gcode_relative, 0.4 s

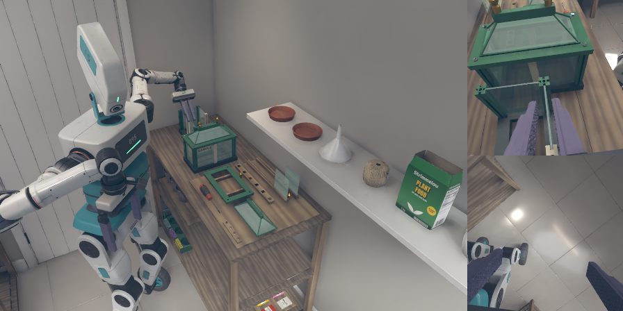R 320 -349 342, 0 0 -100, 0 -100 0, 128. L 79 658 173, 51 -48 -71, -67 -74 2, 22. Base. Camera 888 -999 1159, -26 79 -56, 95 32 0

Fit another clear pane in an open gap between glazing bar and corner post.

T2 G91 G1 X52.9 Y11.6 Z32.2 A-9.2 B13.7 C9.0 S28.1
